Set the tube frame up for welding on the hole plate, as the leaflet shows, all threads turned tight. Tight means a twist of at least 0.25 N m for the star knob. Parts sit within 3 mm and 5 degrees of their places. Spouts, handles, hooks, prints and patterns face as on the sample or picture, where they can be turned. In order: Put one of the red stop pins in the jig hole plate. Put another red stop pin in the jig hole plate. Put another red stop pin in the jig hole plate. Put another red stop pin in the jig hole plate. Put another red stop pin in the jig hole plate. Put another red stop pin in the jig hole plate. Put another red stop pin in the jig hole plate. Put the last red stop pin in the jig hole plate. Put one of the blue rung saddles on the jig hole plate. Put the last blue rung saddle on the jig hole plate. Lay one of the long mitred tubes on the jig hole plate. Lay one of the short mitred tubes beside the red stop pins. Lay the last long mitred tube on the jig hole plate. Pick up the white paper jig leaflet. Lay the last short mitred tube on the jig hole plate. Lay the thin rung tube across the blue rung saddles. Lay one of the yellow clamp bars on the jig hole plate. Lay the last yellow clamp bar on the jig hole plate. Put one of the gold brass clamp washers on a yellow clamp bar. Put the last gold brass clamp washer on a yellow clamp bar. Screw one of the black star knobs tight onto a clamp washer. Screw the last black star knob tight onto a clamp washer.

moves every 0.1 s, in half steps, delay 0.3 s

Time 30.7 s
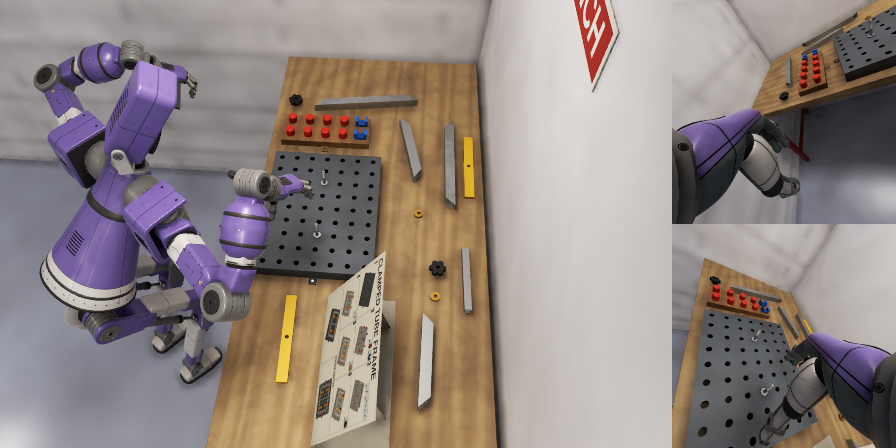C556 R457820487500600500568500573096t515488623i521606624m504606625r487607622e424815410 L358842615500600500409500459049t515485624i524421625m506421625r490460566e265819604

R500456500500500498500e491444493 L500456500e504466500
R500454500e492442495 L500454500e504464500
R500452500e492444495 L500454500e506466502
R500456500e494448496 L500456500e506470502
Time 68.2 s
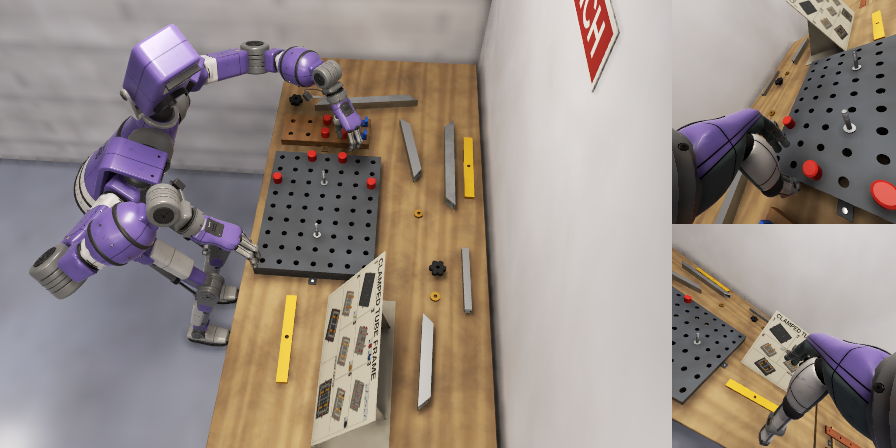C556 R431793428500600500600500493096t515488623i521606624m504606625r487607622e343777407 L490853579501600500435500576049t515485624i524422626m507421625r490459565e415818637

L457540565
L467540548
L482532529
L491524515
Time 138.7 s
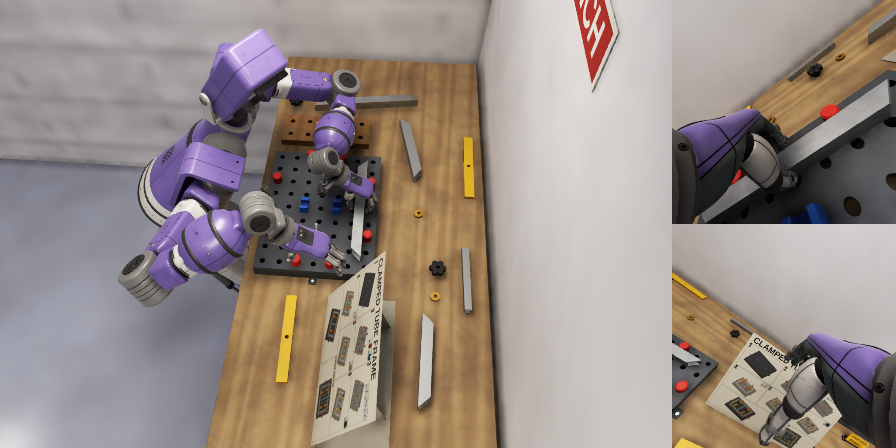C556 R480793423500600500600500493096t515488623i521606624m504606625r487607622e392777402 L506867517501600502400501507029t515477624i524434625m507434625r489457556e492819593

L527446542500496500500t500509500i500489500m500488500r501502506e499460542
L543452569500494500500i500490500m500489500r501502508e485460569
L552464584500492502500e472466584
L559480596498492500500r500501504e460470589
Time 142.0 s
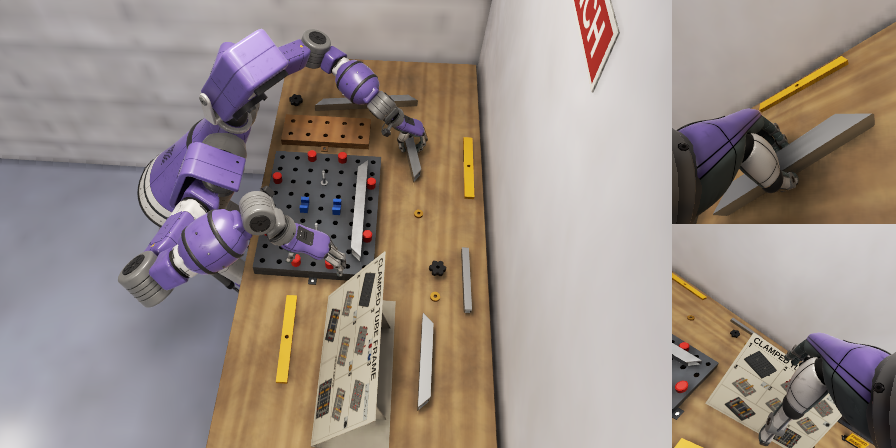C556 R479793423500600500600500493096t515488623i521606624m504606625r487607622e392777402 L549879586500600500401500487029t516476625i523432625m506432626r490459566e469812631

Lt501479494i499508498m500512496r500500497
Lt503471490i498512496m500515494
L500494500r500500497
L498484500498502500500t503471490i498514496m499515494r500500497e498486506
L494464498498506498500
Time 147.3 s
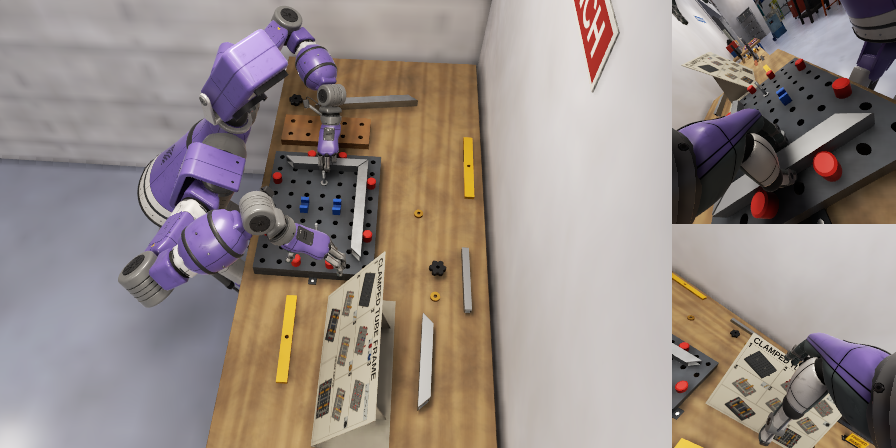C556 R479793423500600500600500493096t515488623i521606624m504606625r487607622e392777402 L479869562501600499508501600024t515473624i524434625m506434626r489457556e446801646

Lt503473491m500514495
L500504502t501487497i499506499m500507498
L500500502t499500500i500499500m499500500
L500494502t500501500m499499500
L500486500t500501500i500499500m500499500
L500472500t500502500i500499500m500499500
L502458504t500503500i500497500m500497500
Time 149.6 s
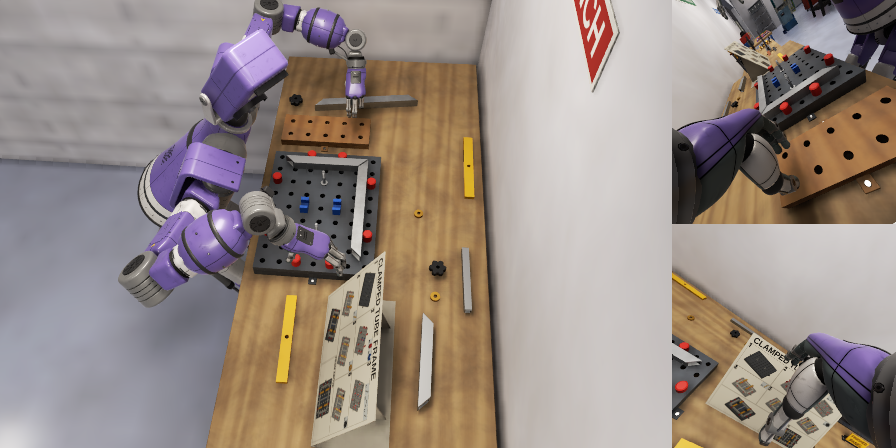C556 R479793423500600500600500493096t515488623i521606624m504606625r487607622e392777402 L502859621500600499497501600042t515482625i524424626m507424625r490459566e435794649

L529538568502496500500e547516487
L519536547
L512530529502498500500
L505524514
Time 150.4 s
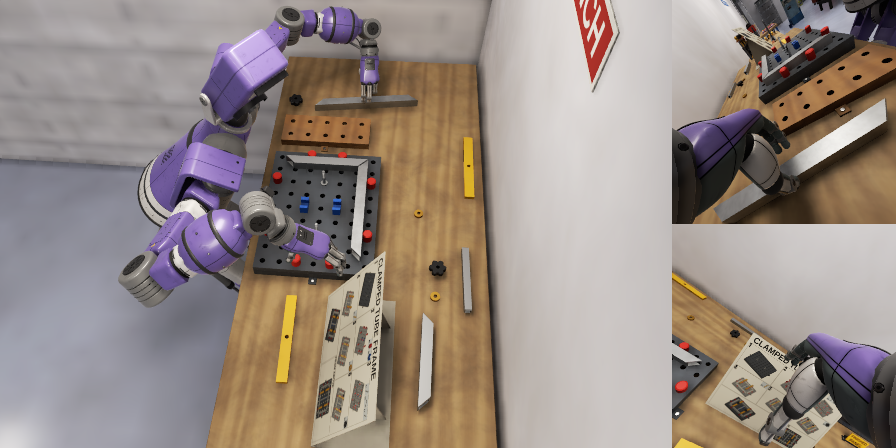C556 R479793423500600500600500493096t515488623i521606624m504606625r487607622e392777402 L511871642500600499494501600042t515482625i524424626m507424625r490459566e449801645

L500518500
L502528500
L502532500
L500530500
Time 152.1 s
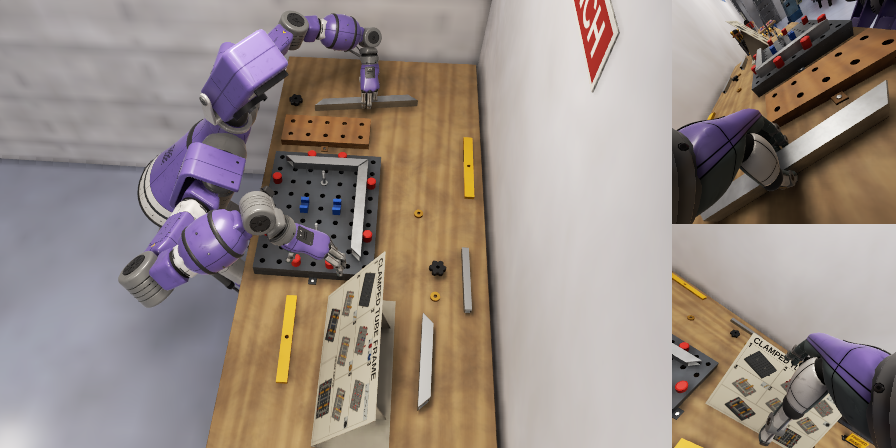C556 R479793423500600500600500493096t515488623i521606624m504606625r487607622e392777402 L512879642500600500494500600027t515475625i524433626m507433626r490459566e451803644

Lt503468489i498516496m499512495r500500497
L500498500t503467487i498517494m499514494
L500492498r500500497
L500484498r500500497
L497466492500502500500
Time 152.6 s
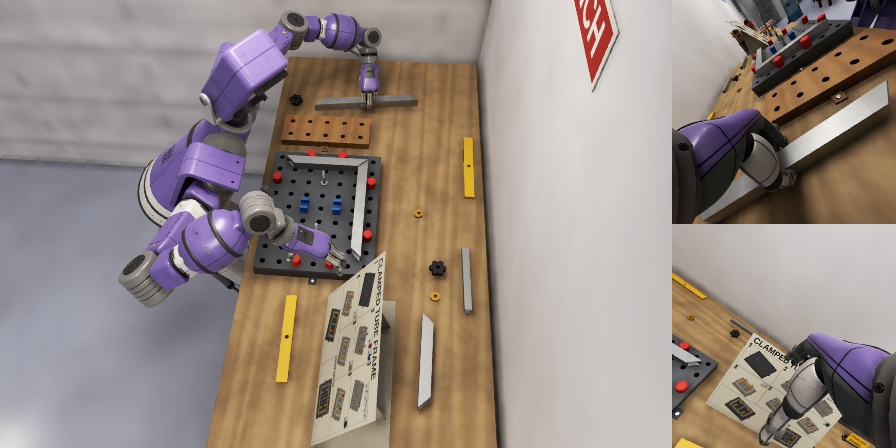C556 R479793423500600500600500493096t515488623i521606624m504606625r487607622e392777402 L512879642500600500494500600024t515473624i524434625m506434625r490459563e451804644

L493450484500506500500r500499497
L481436465500514500500
L470434446500522500500
L459434427500530500500m499514494r500499497
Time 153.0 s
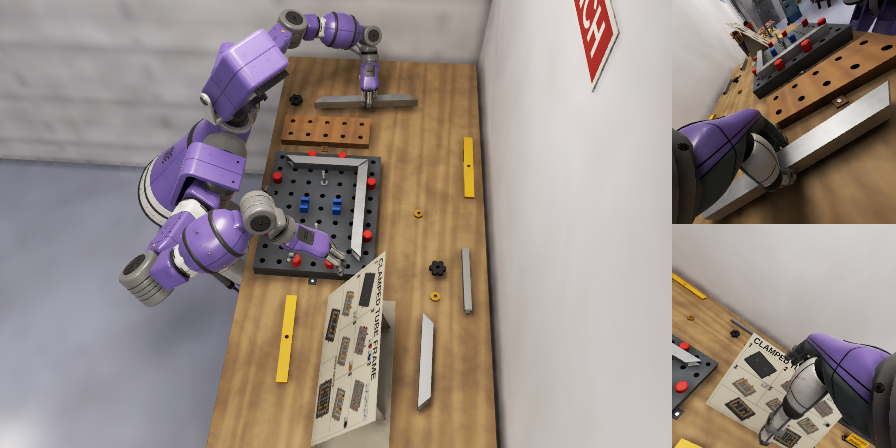C556 R480792423500600500600500493096t515488623i521606624m504606625r487607622e392777402 L511873640500600501497499600024t515472624i524434625m506433625r490459559e449801645

L454440415500534500500
L449448405498538500500
L447456402498540500500
L445462400498540502500
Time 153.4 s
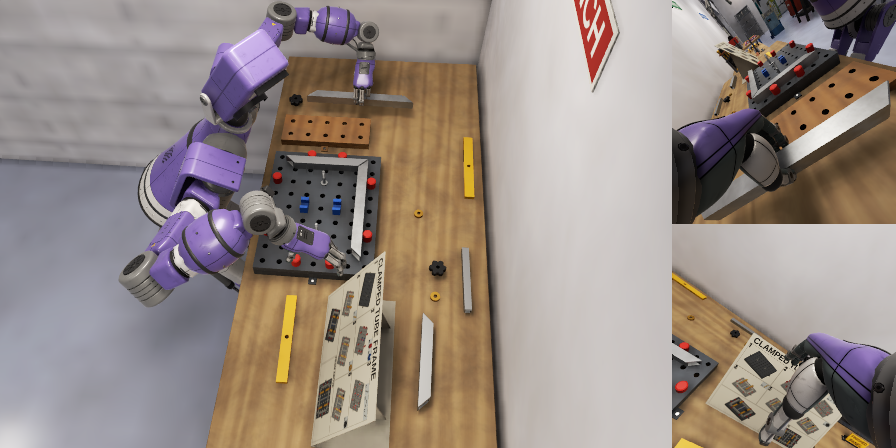C556 R480792423500600500600500493096t515488623i521606624m504606625r487607622e392777402 L503862628500600502515498599024t515472624i524434625m506433625r490458556e440796648

L445464402498540502500
L447466402498540500500
L447466400498540500500
L447466402498540502500
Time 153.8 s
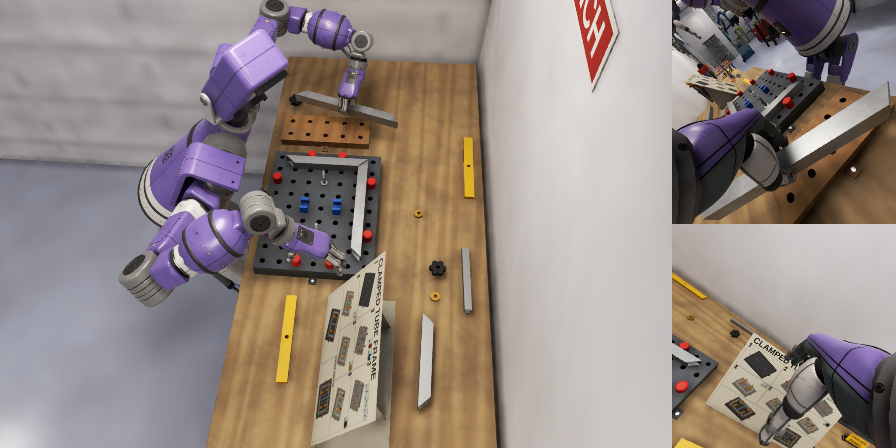C556 R480793423500600500600500493096t515488623i521606624m504606625r487607622e392777402 L492855608501600501542499591024t515472624i524434625m506433625r490458556e437795648

L447466402498540502500e541502491
L447466402498540502500e551502486
L447464402498540502500e567504477
L447466402498540502500e578508468
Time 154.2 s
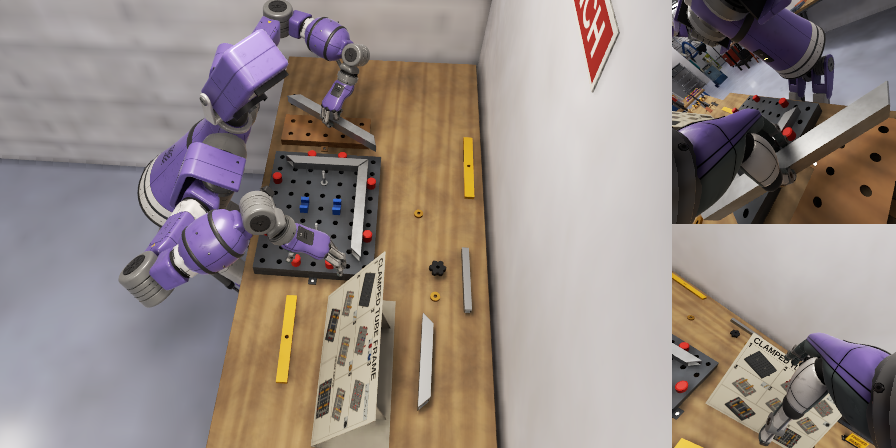C556 R480793423500600500600500493096t515488623i521606624m504606625r487607622e392777402 L481848587501600501566499575024t515472624i524434625m506433625r490458556e443795647

L447470402498538500500e589508455
L447484402498538500500e598512443
L445498402498540502500e607514426
L447508402498540502500e608518412
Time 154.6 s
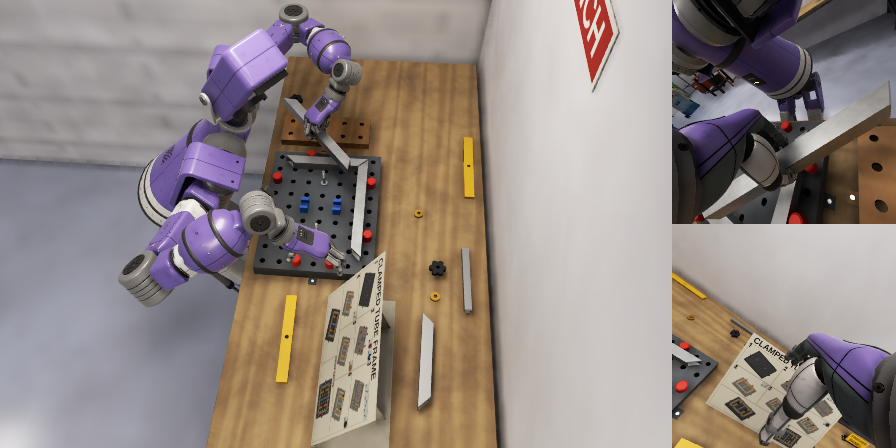C556 R480793423500600500600500493096t515488623i521606624m504606625r487607622e392777402 L469842565501600501586499551024t515472624i524434625m506433625r490458556e458797641

L447514400498540500500e608522390
L447520402498538500500e597528375
L447524402498538502500t505469488m500515494r500499500e586528361
L449530407500536502500e568530359
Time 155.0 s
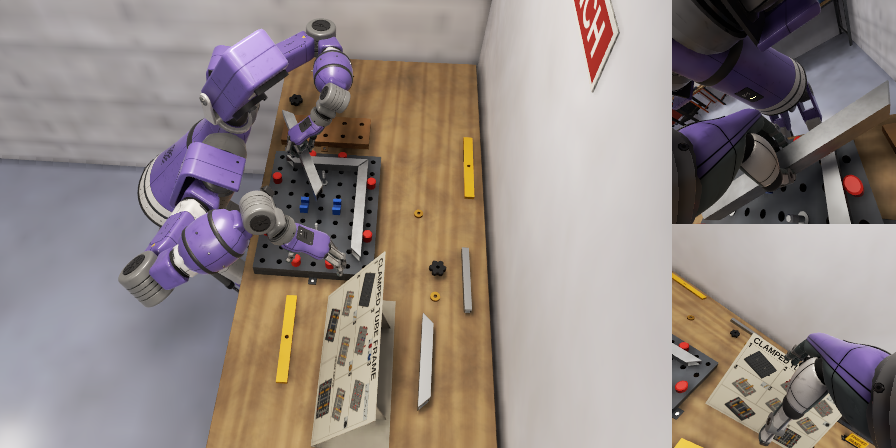C556 R480793423500600500600500493096t515488623i521606624m504606625r487607622e392777402 L459844547501600501596499528024t515472624i524434625m506433625r490458556e481801623

L454536415500534500500e548530364
L463540434498526500500e525532396
L475540454498518500500e511528429
L486532477498510500500e502522466
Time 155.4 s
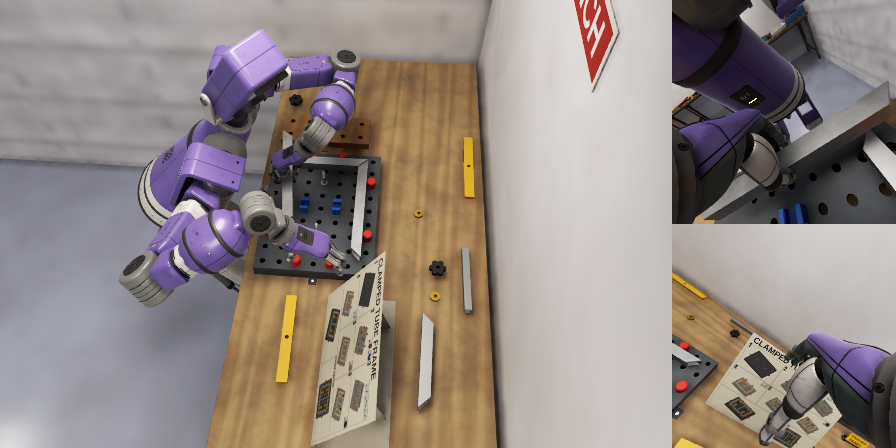C556 R480793423500600500600500493096t515488623i521606624m504606625r487607622e392777402 L449851528501600501600499501024t515472624i524434625m507433625r490457556e496807594

L495520490e499514488
L500508500e498506502
Le500500502
hold
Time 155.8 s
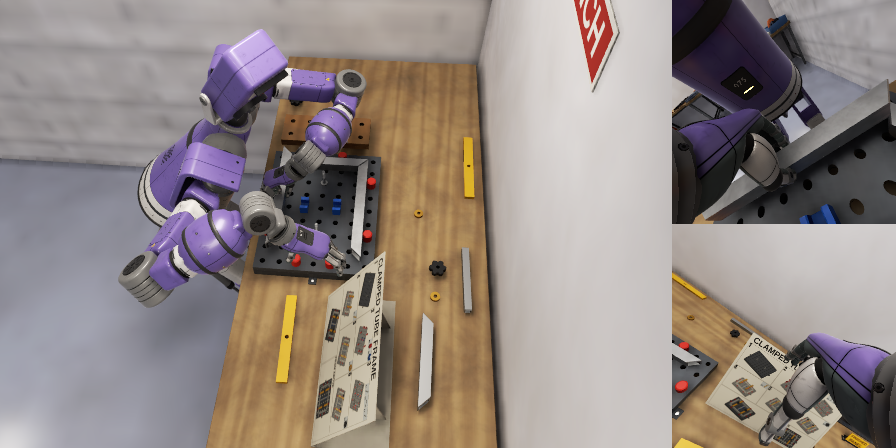C556 R479793423500600500600500493096t515488623i521606624m504606625r487607622e392777402 L445859522501600500600499492024t515472624i524434625m507433625r490457556e497812583

hold
hold
hold
L500496500498500500500
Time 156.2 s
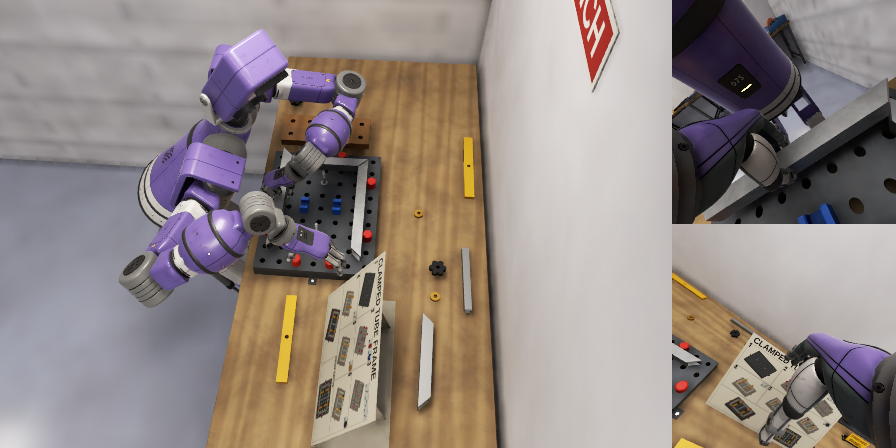C556 R479793423500600500600500493096t515488623i521606624m504606625r487607622e392777402 L445860522501600500600499492024t516472624i524434625m507433625r490457556e497813584

L502498500496500500500
L502500502
L502504502498500500500
L500506500
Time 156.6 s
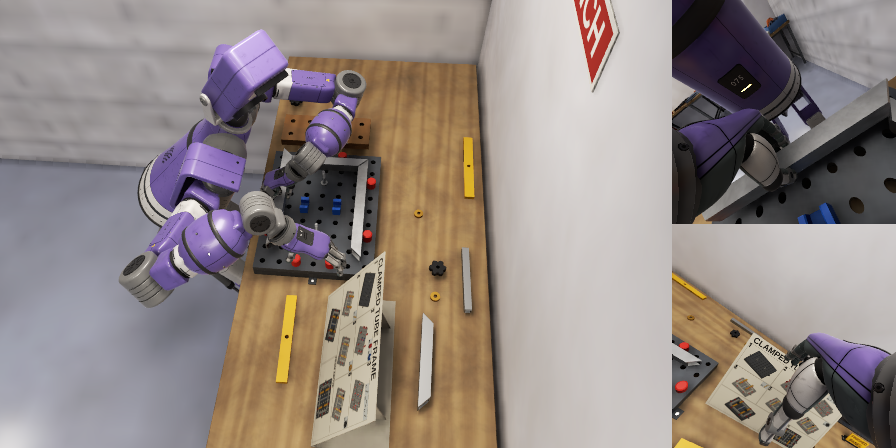C556 R479793423500600500600500493096t515488623i521606624m504606625r487607622e392777402 L446860522501600499600499492024t516472624i524434625m507433625r490457556e496813585

L500508500
L500508500
L500508500
L500506500
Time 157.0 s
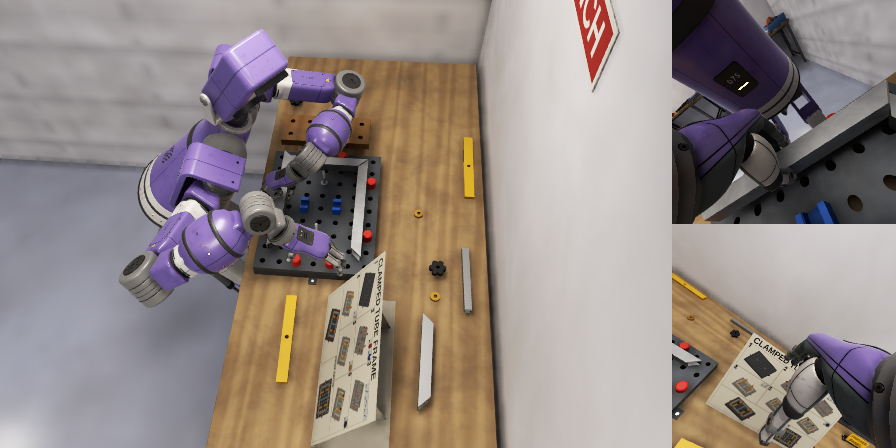C556 R479793423500600500600500493096t515488623i521606624m504606625r487607622e392777402 L446862522500600498600499492024t516472624i524434625m507433625r490457556e496814585

L500506500
L500506500
L498508500
L498508500
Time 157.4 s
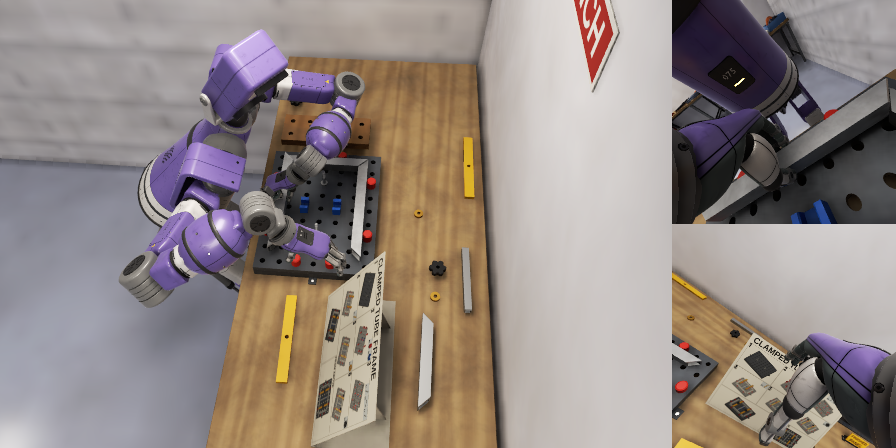C556 R479793423500600500600500493096t515488623i521606624m504606625r487607622e392777402 L446865522501600498600499492024t516472624i524434625m507433625r490457556e495816586

L500506500
L502506500
L500506500
L498508500
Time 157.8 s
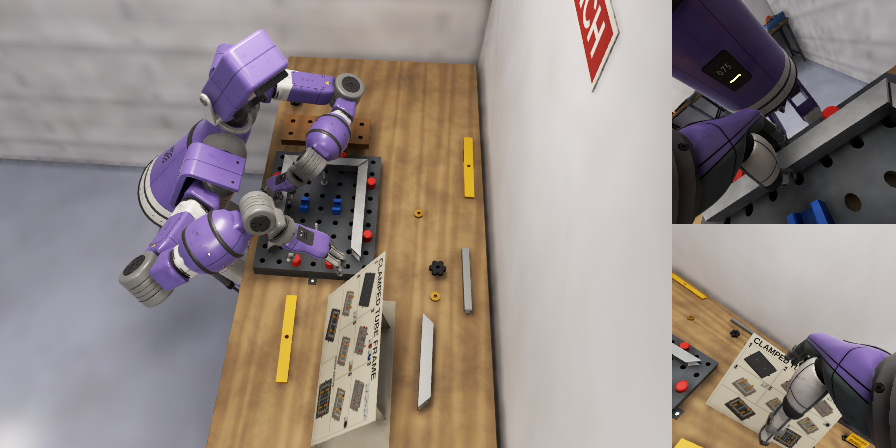C556 R479793423500600500600500493096t515488623i521606624m504606625r487607622e392777402 L446867522500600498600499492024t516472624i524434625m507433625r490457556e495817586

hold
L496500500
hold
L496500500
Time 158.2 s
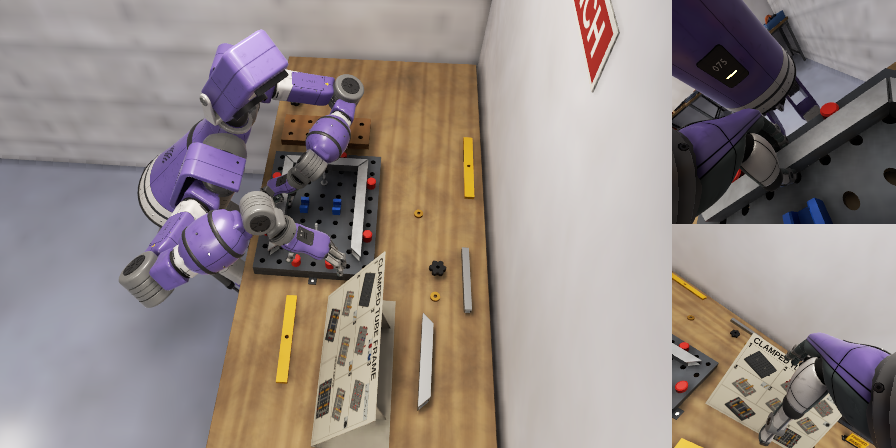C556 R479793423500600500600500493096t515488623i521606624m504606625r487607622e392777402 L446869522500600498600499492024t516473624i524434625m507434625r490457556e495818586

hold
hold
hold
L500498500t502473490i498515495m499513494
L500500500t501488497i499506499m500506498
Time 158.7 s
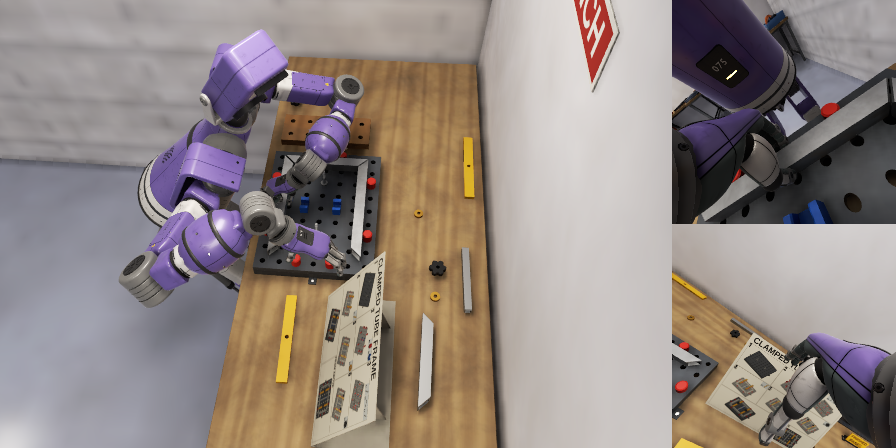C556 R479793423500600500600500493096t515488623i521606624m504606625r487607622e392777402 L445869522500600498600499492024t516473624i524434625m507434625r490457556e494818586

L500494500t500501500i500499500m500499500
L500484500t500501500
L500466500t500501500i500498500m500498500e508476499
L502450500500496500500t500501500i500498500m500498500e510466499
L516434497502484498500t500504500i500496500m500496500e511456509
L530428494504468496500t500507500i500493500m500493500r500502504e508452522
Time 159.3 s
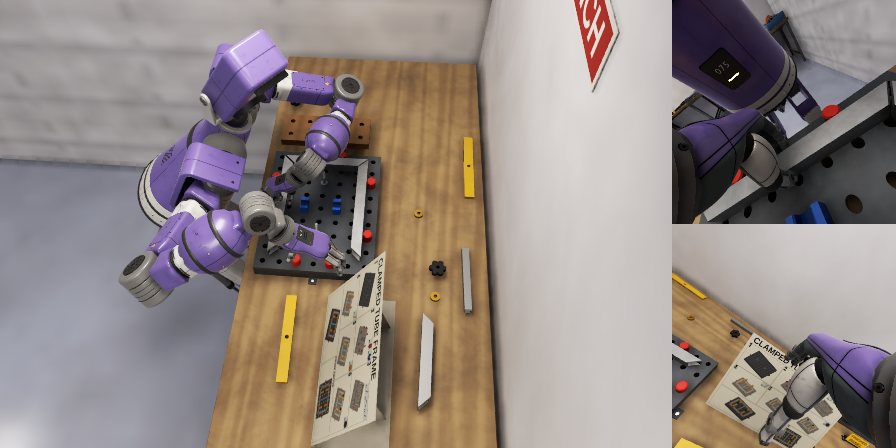C556 R479793423500600500600500493096t515488623i521606624m504606625r487607622e392777402 L445866522500600498600499492029t515476625i524432625m507432625r490457556e495816586

L543428489506454494500m500495500r501503507e504446530
L553430488508444493500t500503500e501444536
L557436486508440493500r500501505e498446534
L557442486510438495500i499500500r500500504e496450530
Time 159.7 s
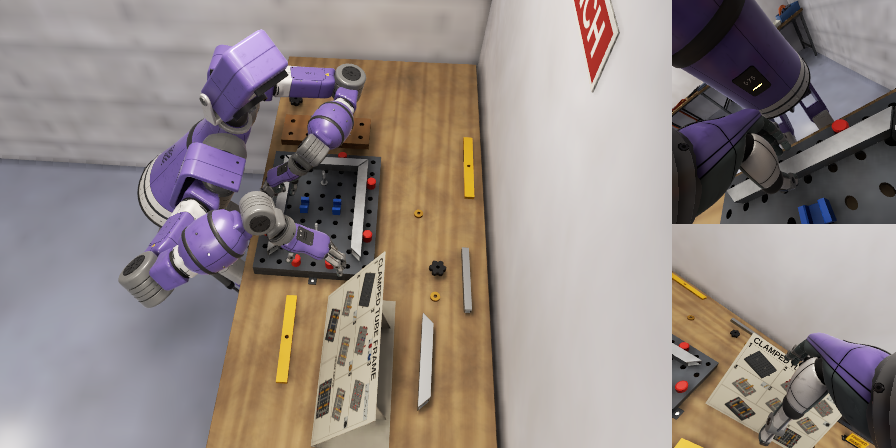C556 R479792423500600500600500493096t515488623i521606624m504606625r487607622e392777402 L452849520504600501598496518041t515482625i524425626m507425625r490459561e497806589

L559442486510436495500e496448526
L561444486512436497500e495450520
L561446486512438497500e495452514
L561444486512438497500e493446515
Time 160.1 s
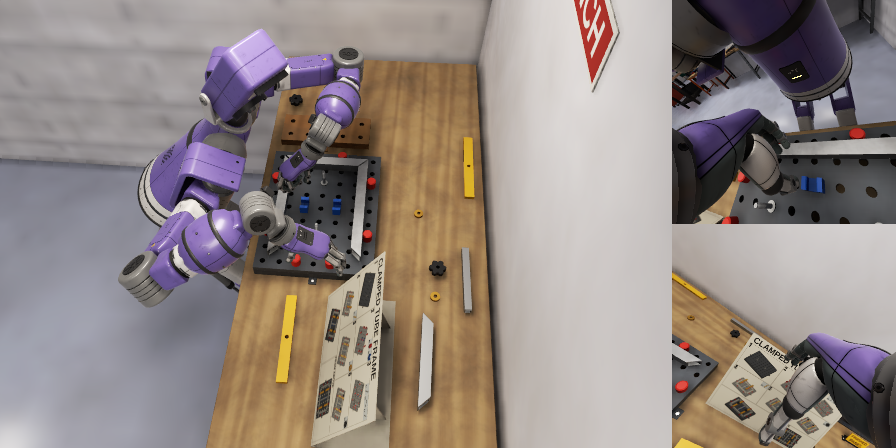C556 R479792423500600500600500493096t515488623i521606624m504606625r487607622e392777402 L462839518505599509584491553042t515482625i524424626m507425625r490460565e496795596

L559446486510438499500
L559446486510438501500
L561446488510438501500
L561446488510438503500
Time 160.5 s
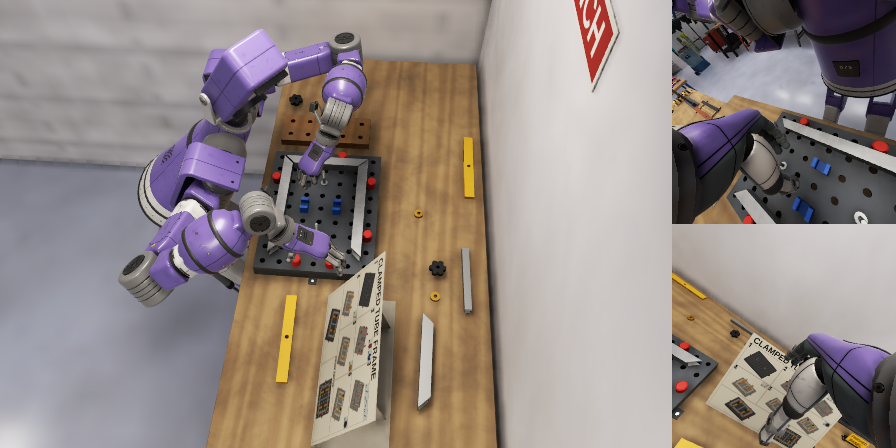C556 R479793423500600500600500493096t515488623i521606624m504606625r487607622e392777402 L475827516500598519553484583042t515482625i523424626m507425625r490460566e495785598

L559448488510442503500e492450495
L553452488508446505500
L545460491506454504500
L534470494506464504500
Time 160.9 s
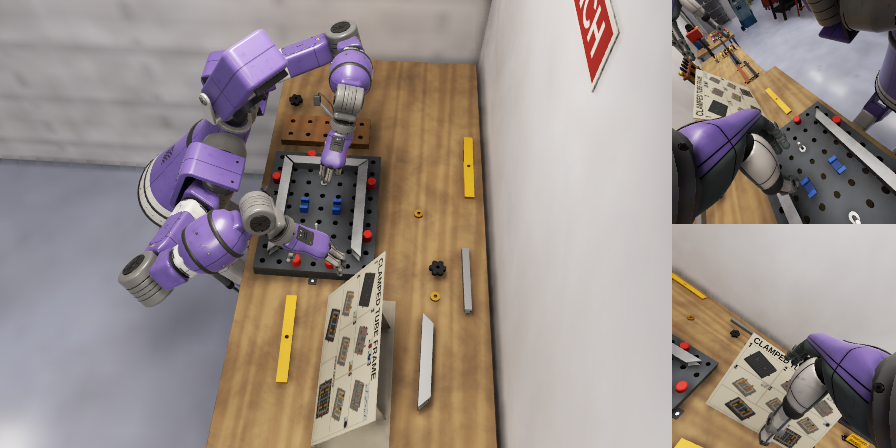C556 R479793423500600500600500493096t515488623i521606624m504606625r487607622e392777402 L488815513487596524509477597042t515482625i523424626m507425625r490460566e494776598

L524480496504476502500
L516486497502486500500
L508494499500494500500
L502498500500498500500
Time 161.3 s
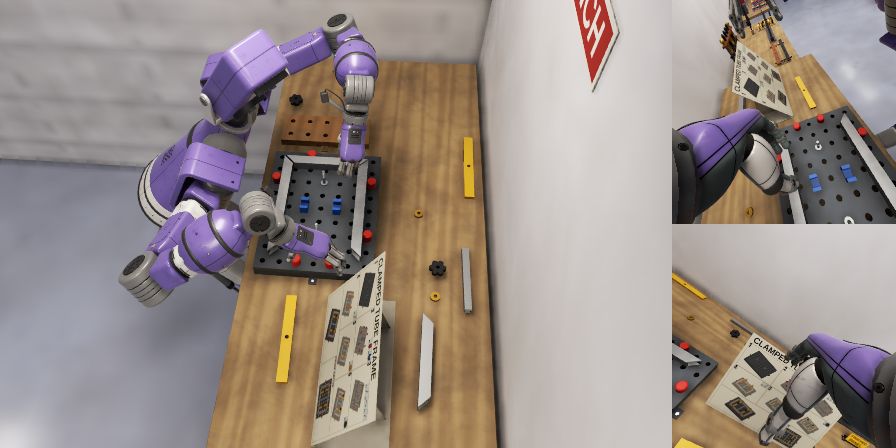C556 R479793423500600500600500493096t515488623i521606624m504606625r487607622e392777402 L494809512479595523487474596042t515482625i523424626m507425625r490460566e493770596

hold
hold
B500499499
B501495494
B502489487
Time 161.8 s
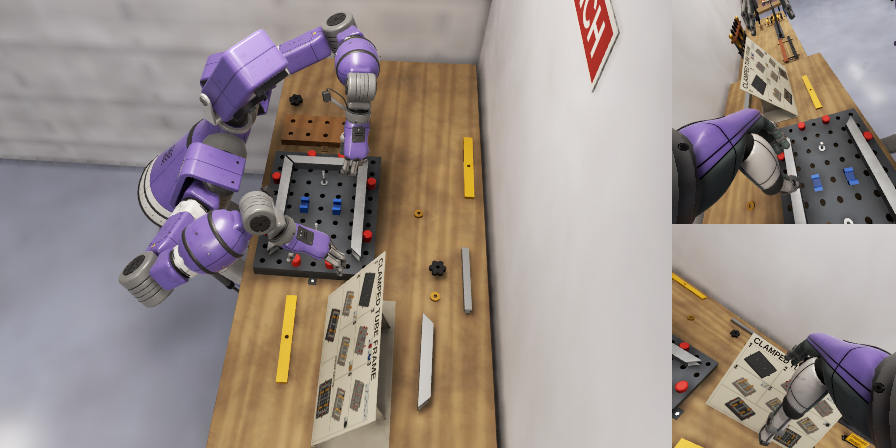C556 R479793423500600500600500493096t515488623i521606624m504606625r487607622e392777402 L495808512478595523485474595042t515482625i523424626m507425625r490460566e493770596

B503483480
B504477475
B505473469
B506469464
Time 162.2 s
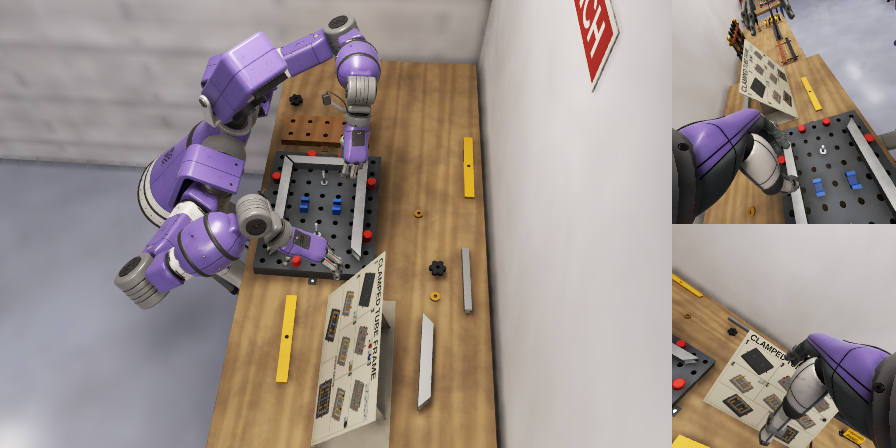C556 R476792415500600500599500488096t515488623i521606624m504606625r487607622e389777399 L495808503479595523489474596042t515482625i523425626m507425625r490460566e495770589

B507465459
B507463458
B507462456
B506462456
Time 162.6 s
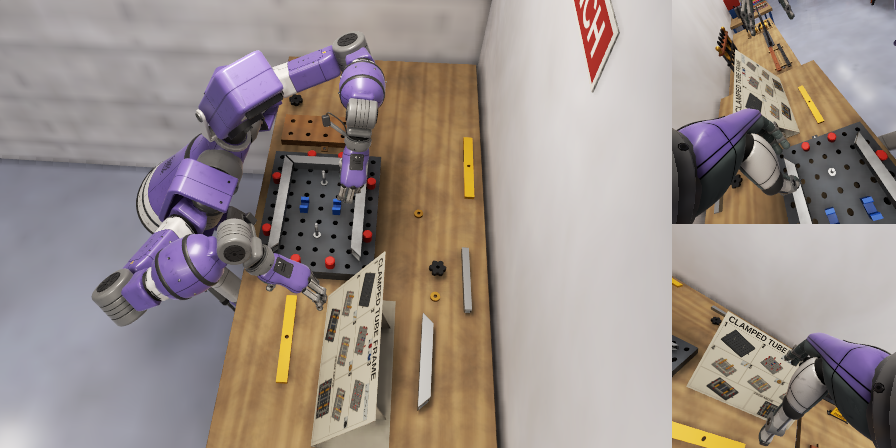C556 R465792395500600500598500478096t515488623i521606624m504606625r487607622e377777388 L493808480482595525500474597042t515482625i523425626m507425625r490460566e502770567

B506463457
B506464458
B506466461
B506470465
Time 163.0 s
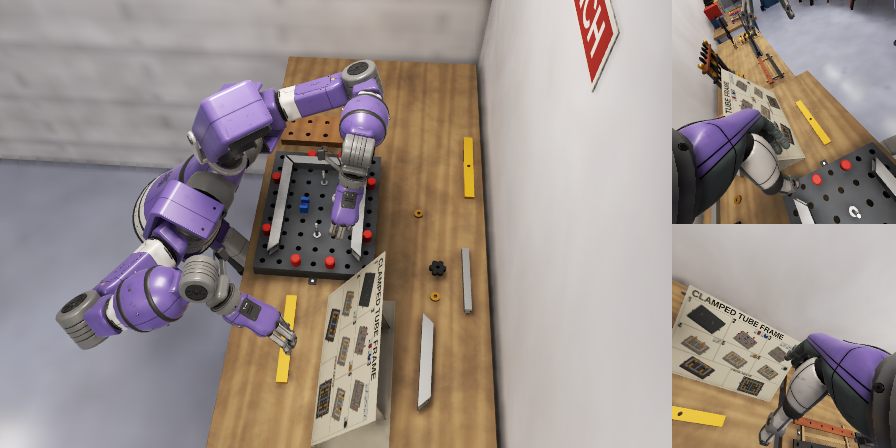C556 R451793374500600500595500467096t515488623i521606624m504606625r487607622e361777376 L489808456485595527510474596042t515482625i523425626m507425625r490460566e508770538

B505474470
B504479476
B503484482
B503490488
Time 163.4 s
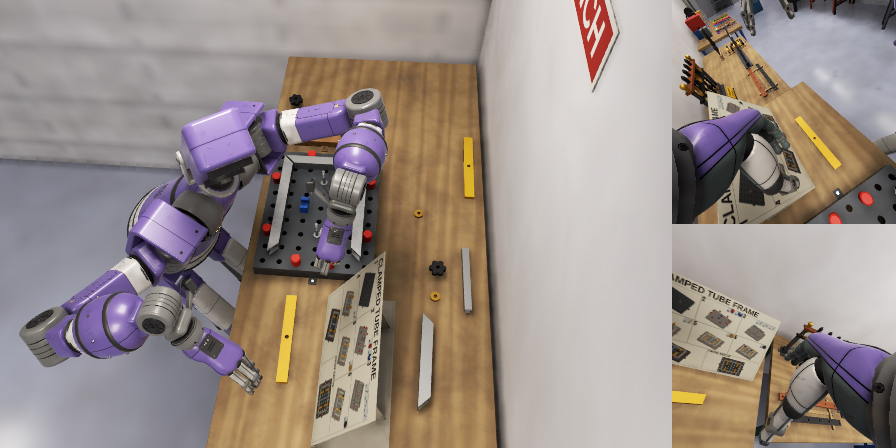C556 R436793356500600500591500458096t515488623i521606624m504606625r487607622e347777368 L482808433488595529520474594042t515482625i523425626m507425625r490460566e510770514

hold
hold
hold
hold
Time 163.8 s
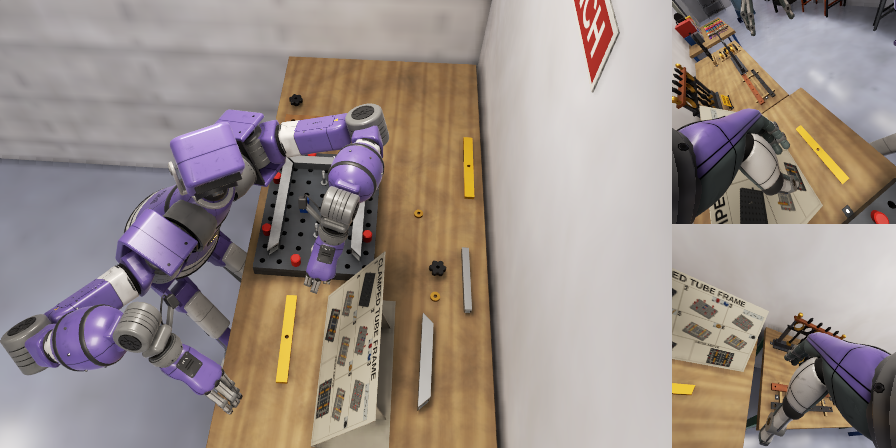C556 R431793350500600500589500454096t515488623i521606624m504606625r487607622e342777365 L479808426489595529524474594042t515482625i523425626m507425625r490460566e510770505

hold
hold
hold
hold
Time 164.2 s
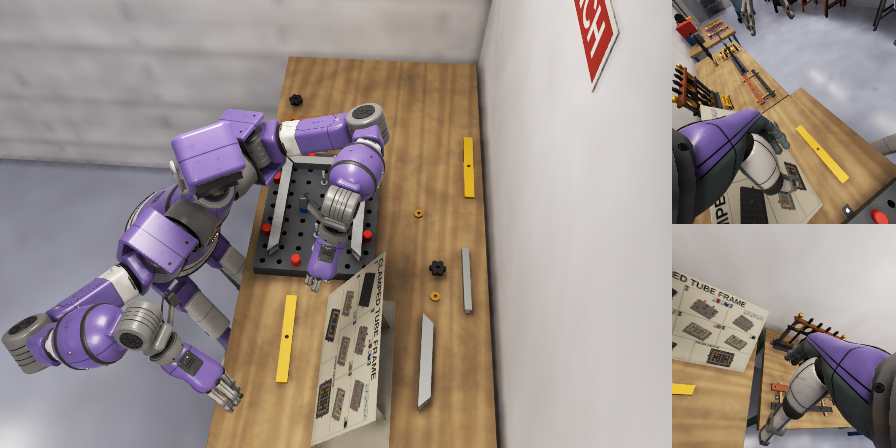C556 R431793351500600500589500455096t515488623i521606624m504606625r487607622e342777365 L479808426489595529524474594042t515482625i523425626m507425625r490460566e510770505

L506500506500496500500t500499500i500501500
L515500511500492500500t500491499i500504499m499504499r500500499
L530500522502484502500t500497500i500502500m500502500r499500500
L542498531504476502500t500494499i500503499m500503499
L559498544504464502500t501487497i500507499m500507498r500500498
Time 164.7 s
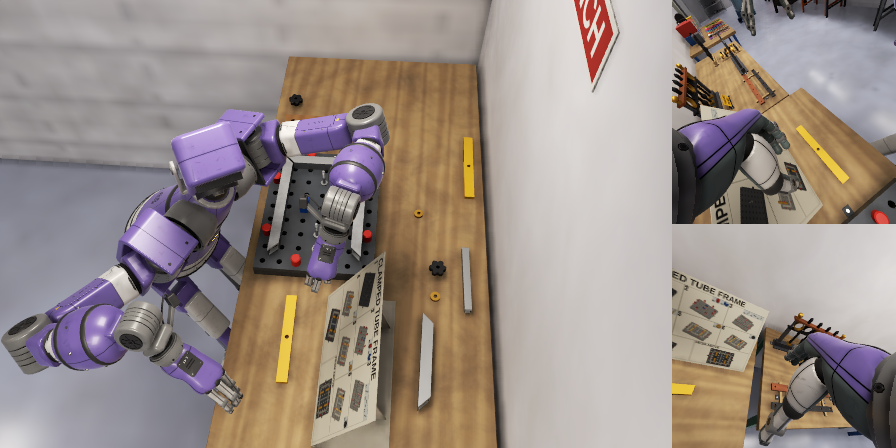C556 R431793351500600500589500455096t515488623i521606624m504606625r487607622e342777365 L480808427488595529522474594041t515481625i523425625m507425625r490460566e510770507

L572498551504454502500t500499500i501500500m500501500r501500500
L584500556504446504500t500494499i500503500m500503500r501500499e491500575
L588498554504440506500t499508502i500498501m500497502r500500502e487496571
L586498550504436506500m500498501
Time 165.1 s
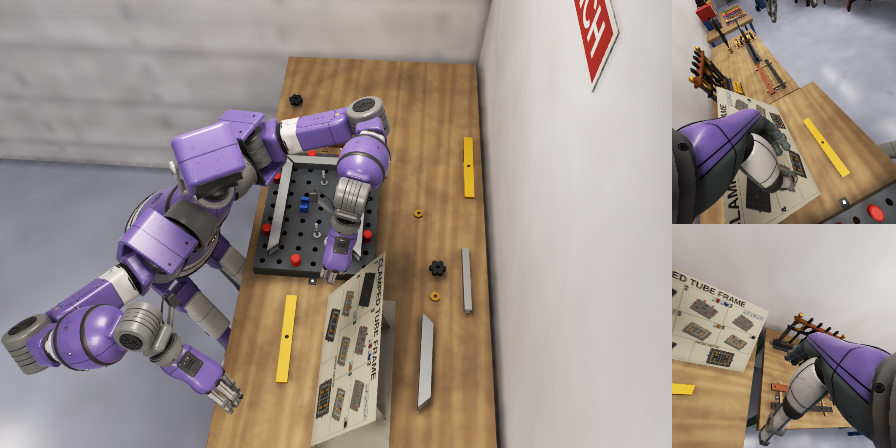C556 R431793351500600500589500455096t515488623i521606624m504606625r487607622e342777365 L492808435480594527498472596023t516469623i524431624m506432624r490460565e510771518

L581498544504436506500
L575498535504436506500t500503500i500499500
L568498527504436506500
L561498518502434506500
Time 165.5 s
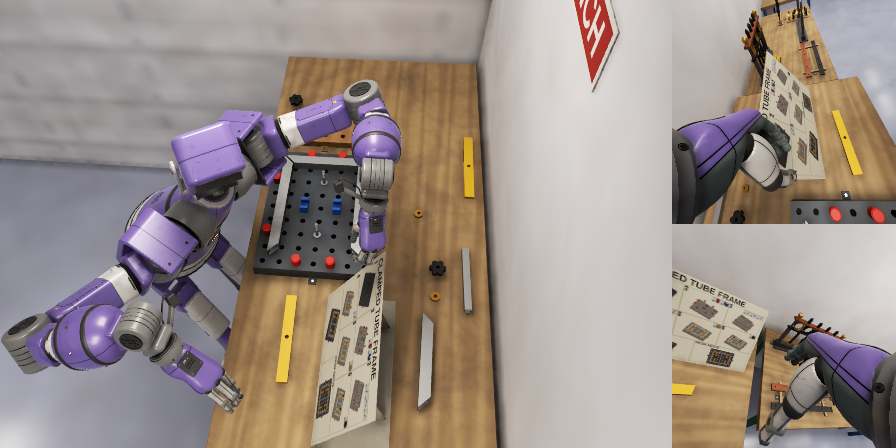C556 R431793351500600500589500455096t515488623i521606624m504606625r487607622e342777365 L509808446465592518458468585032t515476625i524429625m506429625r490460566e508771531

L555498510500434506500e493488511
L546498501500434506500
L540498493500436506500
L533500484498436506500
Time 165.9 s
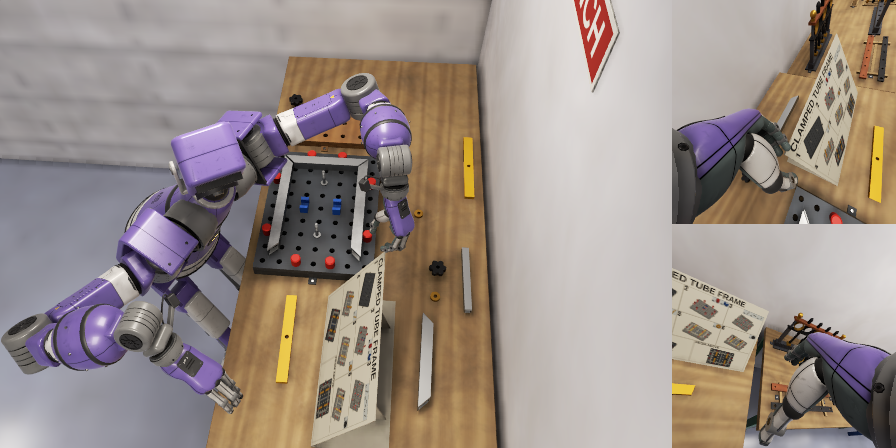C556 R431793351500600500589500455096t515488623i521606624m504606625r487607622e342777365 L520807449457590503430464561034t515478624i524429625m506429625r490460566e506771535

L524498478498444506500
L518496467496454506500
L513498455496468506500
L507500429496482506500e510488439
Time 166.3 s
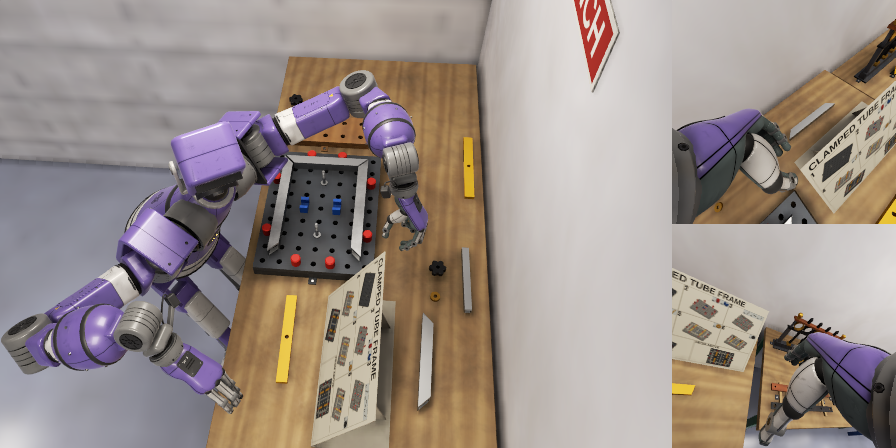C556 R431793351500600500589500455096t515488623i521606624m504606625r487607622e342777365 L528807446456588482412460525034t515478624i524429625m506429625r490460566e506769532

L499500406495492508500e510486417
L486502389495496508500e507488403
L477506377494498506500
L469510380494498506500
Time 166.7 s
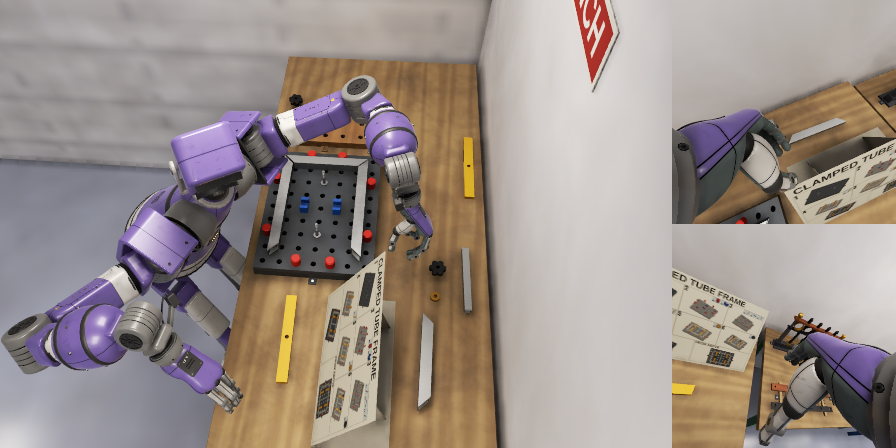C556 R431792351500600500589500454096t515488623i521606624m504606625r487607622e342777365 L530806435456585471410456508034t515478624i524429625m506429625r490460566e508766520

L468512388494498506500
L469516408
L475518430496498502500e490504439
L485518457
